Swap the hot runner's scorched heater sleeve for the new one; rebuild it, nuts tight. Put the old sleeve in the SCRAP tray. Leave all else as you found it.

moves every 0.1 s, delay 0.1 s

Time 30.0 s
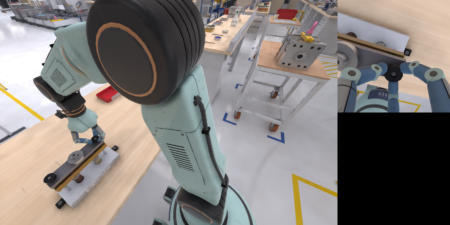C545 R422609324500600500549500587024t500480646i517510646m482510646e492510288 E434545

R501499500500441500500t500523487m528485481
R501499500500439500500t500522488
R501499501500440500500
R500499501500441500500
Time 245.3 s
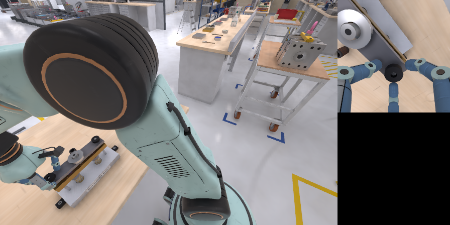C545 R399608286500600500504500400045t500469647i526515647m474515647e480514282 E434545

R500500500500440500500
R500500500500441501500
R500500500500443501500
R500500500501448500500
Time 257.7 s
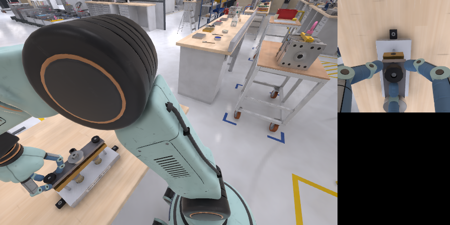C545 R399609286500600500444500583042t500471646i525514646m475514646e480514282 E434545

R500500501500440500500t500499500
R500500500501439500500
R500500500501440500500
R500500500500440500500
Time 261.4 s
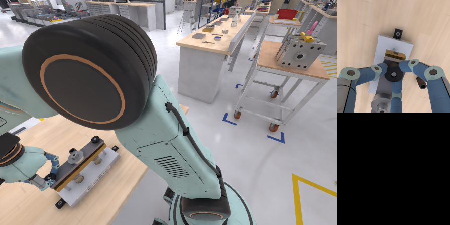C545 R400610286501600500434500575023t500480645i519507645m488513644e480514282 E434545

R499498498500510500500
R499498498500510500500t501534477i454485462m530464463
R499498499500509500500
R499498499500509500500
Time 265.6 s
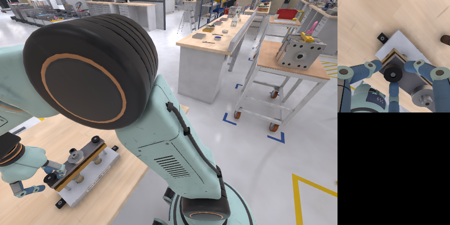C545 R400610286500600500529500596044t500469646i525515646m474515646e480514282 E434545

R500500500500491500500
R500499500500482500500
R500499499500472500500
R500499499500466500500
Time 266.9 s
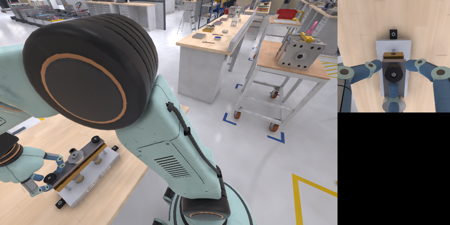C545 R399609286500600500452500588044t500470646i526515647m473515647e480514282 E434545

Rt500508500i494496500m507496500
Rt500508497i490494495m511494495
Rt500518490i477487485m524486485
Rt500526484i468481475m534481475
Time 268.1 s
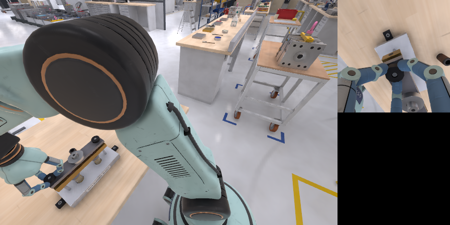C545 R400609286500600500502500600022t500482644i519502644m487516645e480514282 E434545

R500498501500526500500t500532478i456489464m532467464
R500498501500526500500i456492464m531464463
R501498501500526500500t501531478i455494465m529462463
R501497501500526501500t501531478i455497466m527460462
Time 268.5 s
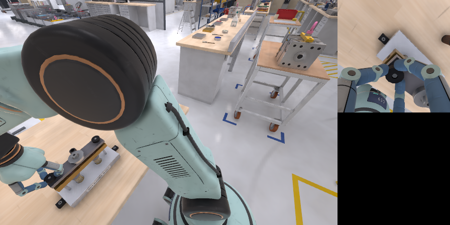C545 R399609286501600500539500592022t500483644i519498643m492520643e480514282 E434545

R501497502500524501500t501531478i455499466m525458462
R500497503500518500500t501531478i454502466m522455462
R503497501500512499500t500530479i462492467m527465466
R504496500501509500500i465494471
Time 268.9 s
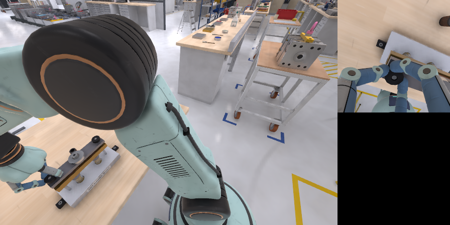C545 R399610286500600499565500576019t500484643i513493641m495522642e480514282 E434545

R504496500501508500500i466497473
R503498500500507500500t500530479i471501479m524464468
R503497500500508500500t500529480i471502480m521464470
R503497501500509500500t500529481i472502482m518464473
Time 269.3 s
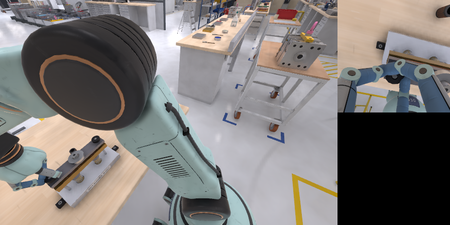C545 R399610286500600500573500568020t500484643i509487635m500522641e480514282 E434545

R503497501500507499500t500528482i473503483m516465476
R502497501501504499500t500527482i474504484m513465477
Rt500529482i473504485m517467477
Rt500526485i476505489m514469481
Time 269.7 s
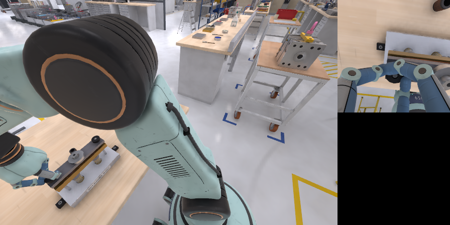C545 R399609286500600500580500559021t500483644i509486635m503522640e480514282 E434545

R502498501500499500500t500524487i479507491m510470485
Rt500521489i482509493m504473491
Rt500515493i488512499m498477497
R502497501t500509496i495505500m499488499
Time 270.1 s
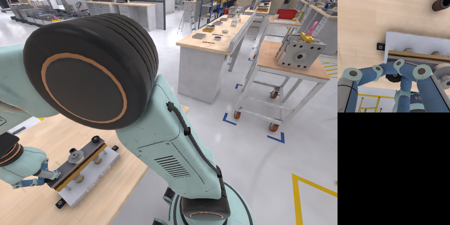C545 R399609286499600500580501560021t500483645i509486637m505521639e480514282 E434545

R502492501t500502499i499501500m500498500
R502487501t500499499i501501499m499501499
R502484501t500497499i502501499m498502499
R501488500t500489500i513511504m484504503
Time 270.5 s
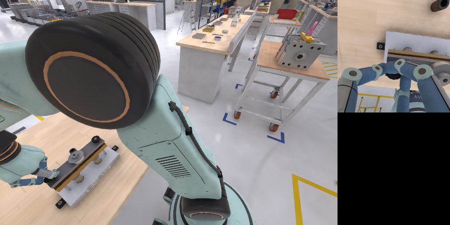C545 R399605286500600500580500560021t500482645i510487637m504521638e482513282 E434545

R500494500t500489501i517516507m479503506
Ri513520507m479498506
Ri507517505m486498504
Rt500498501i503512503m490495503
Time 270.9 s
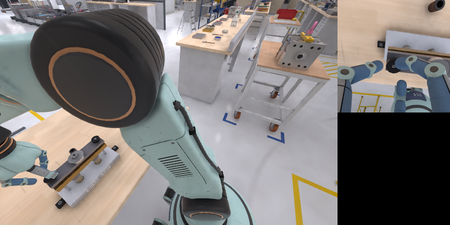C545 R399603286500600500580500560039t500470646i525505644m483521644e482513282 E434545

R500500500500497500500i501507502m493495502
R499500500500488500500i501504501m495496501
R499500500500478500500
R500501500500466500500
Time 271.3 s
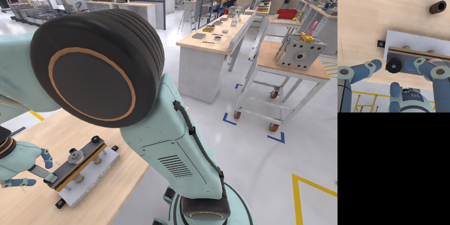C545 R399603286500600500572500570045t500469647i526514646m474516647e482513282 E434545

R500501500500457500500
R500501500501452500500i500501500
R500500500501450500500
R500500500500450500500
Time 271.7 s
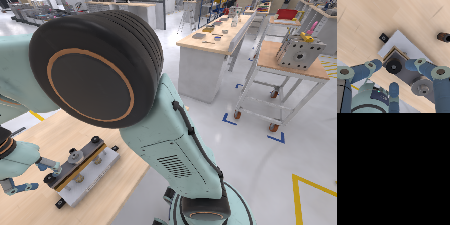C545 R399603286500600500515500599045t500469647i527515646m474516647e482513282 E434545

R500500500500451500500
R500501500500453500500
R500501500500459500500
R500501500500469500500
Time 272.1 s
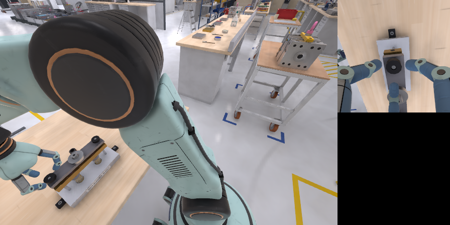C545 R399603286500600500453500588046t500469647i527515646m474516647e482513282 E434545

R500500500500481500500
R500500500500491500500
hold
hold
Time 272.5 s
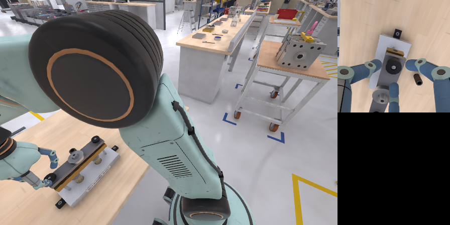C545 R399603286500600500427500569046t500469647i527515646m474516647e482513282 E434545

R500506500
R500511500
R500513500
R500511500
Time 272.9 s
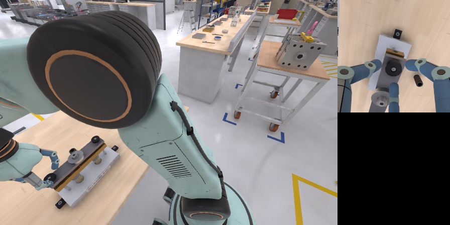C545 R399606286500600500427500569046t500469647i527515646m474516647e481514282 E434545

R500507500
hold
hold
hold
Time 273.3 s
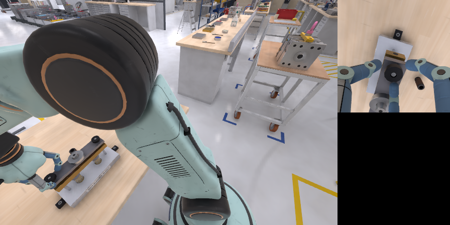C545 R399609286500600500427500569046t500469647i527515646m474516647e480514282 E434545

R500500500500493500500
R500500500500486500500
R500500500500484500500
R500500500500486500500
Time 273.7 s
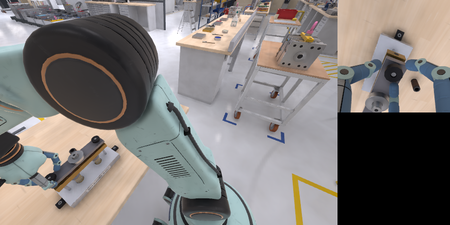C545 R399609286500600500417500556046t500469647i527515646m474516647e480514282 E434545

R500500500500492500500
R500500500500497500500
hold
hold
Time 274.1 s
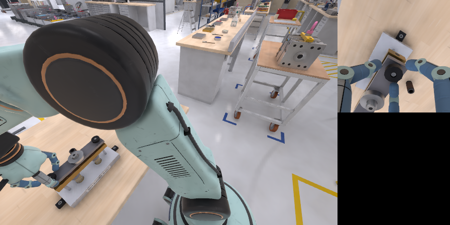C545 R399609286500600500413500550046t500469647i527515646m474516647e480514282 E434545

Rt500513500i490494500m510494500
hold
Rt500504499i498499499m502498499
Rt500510495i487493494m513492494
Rt500523487i473484482m528483481
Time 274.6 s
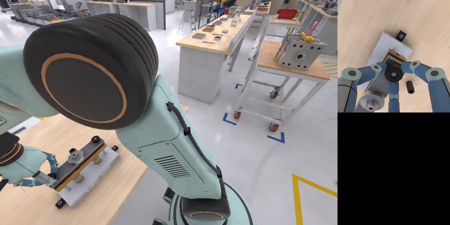C545 R399609286500600500413500550027t500478646i519511645m481511646e480514282 E434545

Rt500534478i462478467m539477466
R500499500500504500500t500536475i460477463m541477461
R500499500500511500500t500534478i462479467m539478465
R500498501500517500500t500533478i462479467
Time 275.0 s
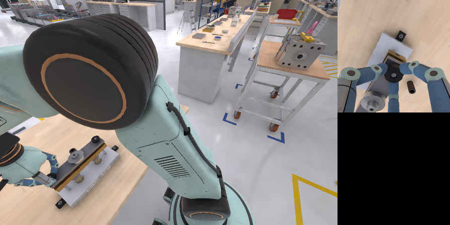C545 R399609286500600500416500554023t500481645i517509644m483510645e480514282 E434545

R500498501500519500500t500534476i460479464m540476461
R500498501500519500500t500530481i463483471m535476469
R500498500500518500500t500528483i464487474m532476472
R500498500500518500500t500530481i460487469m533473468
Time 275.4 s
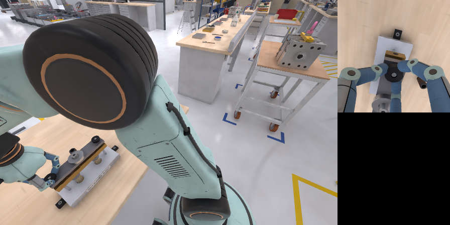C545 R400609286500600500436500577023t500481645i519504644m486514645e480514282 E434545

R500498500500518500500t500533477i456486463m535470462
R500498500500519500500i455488463m534468462
R499498501500520500500m533466462
R499498501500519501500i454492464m531464462
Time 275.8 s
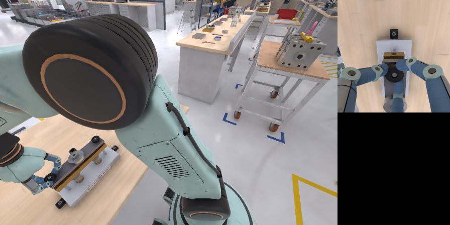C545 R400609286501600500459500591022t500482644i520500644m490517644e480514282 E434545

R499498501500519501500
R499498501500517500500t501532478i453496465m528461462
R498498501500512500500t501532478i452498465m526459461
R498498501500509501500
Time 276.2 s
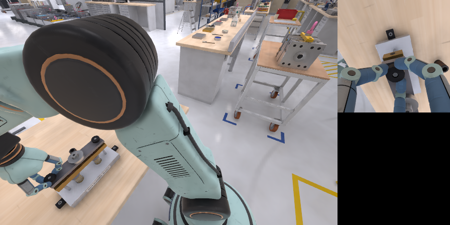C545 R400609286501600499480501598023t500482644i521497643m494519643e480514282 E434545

R498497501501508501500t501532477i451501465m524456460
R499497502501508500500t502533477i453503466m523455461
R502497502500507500500t502532477i456507469m524454460
R503497502500509500500t502532477i457508470
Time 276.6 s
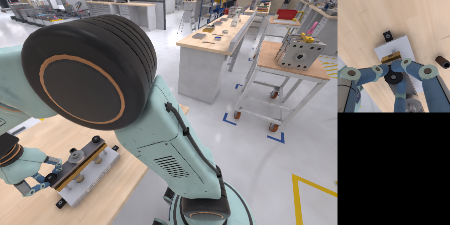C545 R399610286500600500490500600020t500483644i515495642m492520643e480514282 E434545

R503497502500513500500t502532478
R503497502500517500500t502532478
R503497502500519500500t502531478m523452459
R503496503500518500500t502530478i459511472m523452458
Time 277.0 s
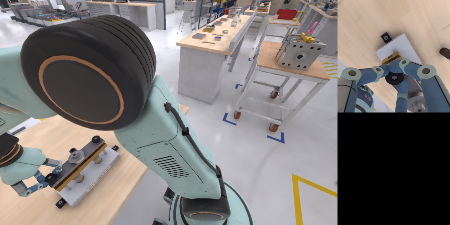C545 R399610285501600500511500599019t500485643i512491639m496523642e480514283 E434545

R503497503500518500500t500529480i471499478m523464470
R504498503501515500500t500527482i474501482m509470483
R503498503501510500500t500525484i477503486m505473487
Rt500523486i481506491m500476492
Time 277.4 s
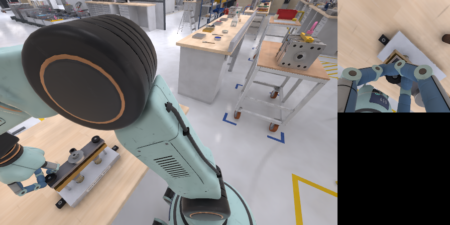C545 R399609285500600499535501594019t500483645i508487636m512517634e480514282 E434545

Rt500517491i487510497m493480498
Rt500512495i494514502m487484503
R503498502501501500500t500520488i484508494m496478495
Rt500531479i473501481m508472482
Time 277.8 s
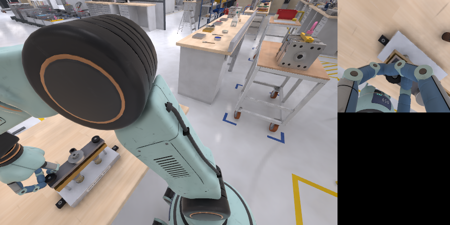C545 R399609286500600499536501593019t500482645i508488636m512517634e480514282 E434545

Rt500532477i472501479m509471481
R501500501500500500500
Rt500538475i466497475m514468477
Rt500540474i465497475
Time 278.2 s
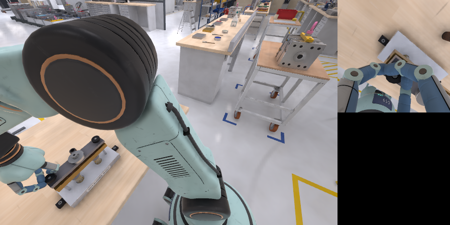C545 R399609285500600499538501593019t500483645i508488636m513517634e480514282 E434545

R501500501
Rt500540471i462494470m513479482
R501501505t500540470i461493467m514478480
Ri460494463m515479478
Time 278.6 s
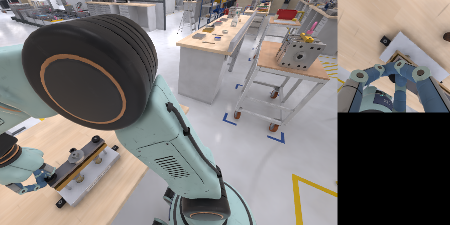C545 R399609284500600499537501593010t500492645i508485639m515501633e480514283 E434545

Rt500535473i462494465m517485477
Rt500529479i466497471m511489484
Rt500506493i485509491m490502502
Rt500483500i511522504m466517512
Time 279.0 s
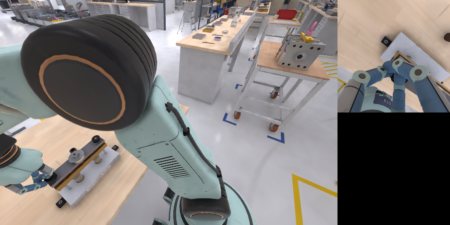C545 R399609284499600499537501593012t500491646i510485639m515502632e480514283 E434545

Rt500477501i522527506m460520513
Rt500478501i522523507m464520512
Rt500489501i518522507m468515510
Rt500498500i504511502m469513509
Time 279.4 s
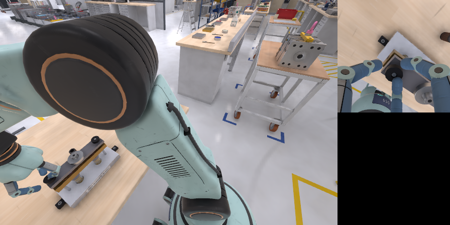C545 R398608285499600499537501593039t500466647i530512646m489513639e480514282 E434545

R503506500500499499500t500502500i498505500m468512509
R504506500500494499500i497500500m467512509
R505506500500486499500i497499500m465511509
R505506500500475499500t500501500m463512509
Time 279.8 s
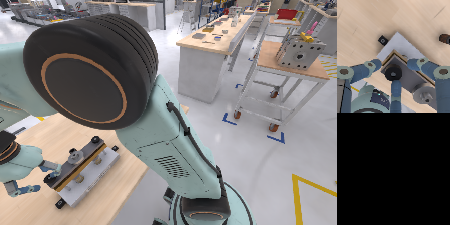C545 R398607286499600500529500596041t500468647i529516646m484513640e480514282 E434545

R505507500500464499500m461512509
R504507500500460500500m461512508
R501504501500459501500i499499500m495501501
R500500500500467500500m519494498
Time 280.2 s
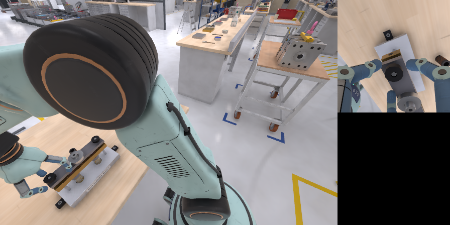C545 R399609286500600500481500598063t500469647i527516646m448523650e480514282 E434545

R500500500500476500500m523490497
R500500500500487500500m517495497
R500500500500495500500m508498498
hold
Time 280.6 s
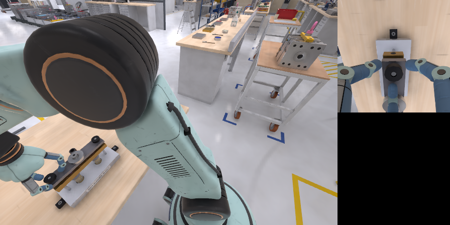C545 R399609286500600500452500588046t500469647i527515646m473515647e480514282 E434545

hold
R500489500t500502499i499500500
R500478502t500505499i495497499m505497499
R495473514t500501500i500500501m501500500
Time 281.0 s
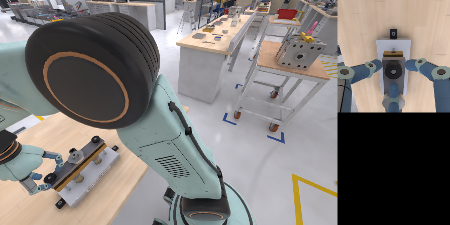C545 R399606286500600500452500588044t500470646i526515646m474515646e481514282 E434545

R488474528t500507498i492495497m508495497
R482486541t500498501i501501501m498501501
R479501549t500498501i502501501
R479516549t500496501
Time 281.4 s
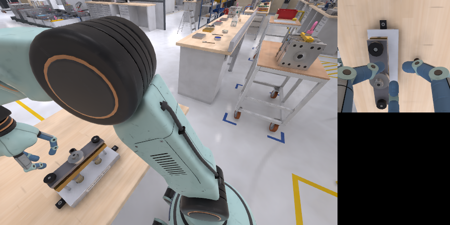C545 R392598302500600499452501588039t500472647i524514646m476514646e476517287 E434545

R480526547
R482535543
R484540538
R488544528
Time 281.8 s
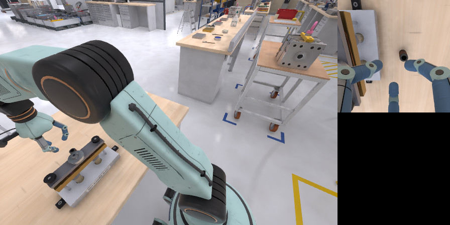C545 R385612321501600499452501588043t500470647i525514647m474515647e464527295 E434545

R492546518
R497537508
R499525502
R500513500
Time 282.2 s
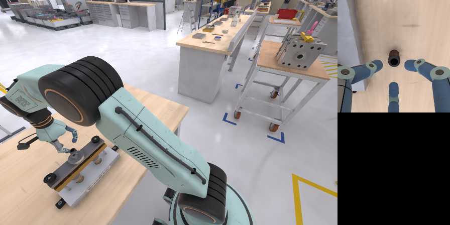C545 R383628326500600499452501588043t500470647i525515647m474515647e458533299 E434545

hold
hold
hold
R500509500
R500518500
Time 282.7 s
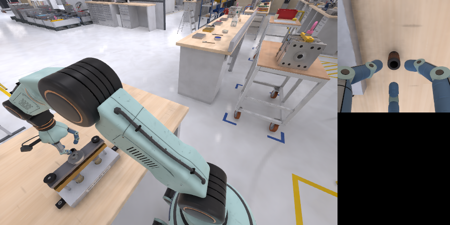C545 R383629326500600500452500588043t500470647i525515647m474515647e457533299 E434545

R500521500
R500518500
R500511499
hold
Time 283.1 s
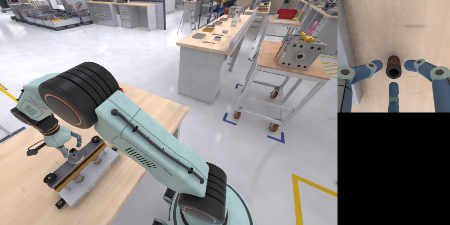C545 R383637326500600500452501588043t500470647i525515647m474515647e455536300 E434545

hold
hold
Rt500512500i490494500m511494500
Rt500504499i495497498m505497498
Rt500503500i496498500m504498500
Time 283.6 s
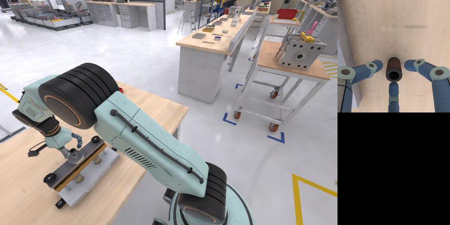C545 R383638326500600500452500588033t500476647i521512647m479512647e455536299 E434545

Rt500505500i495497500m505497500
Rt500506498i494497498m506496498
Rt500504500i497498500m503498500
Rt500503499i496498498m504498498
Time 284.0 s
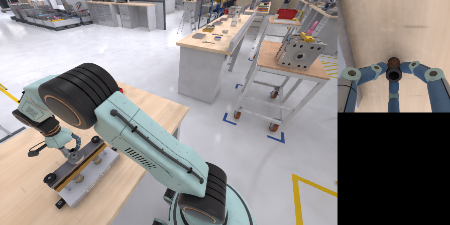C545 R383638326500600500452500588024t500480646i518510647m482510647e455536299 E434545

Rt500508497i490494495m510495495
Rt500512494i484491491m516491491
Rt500512494i484491491m516491491
R500493500
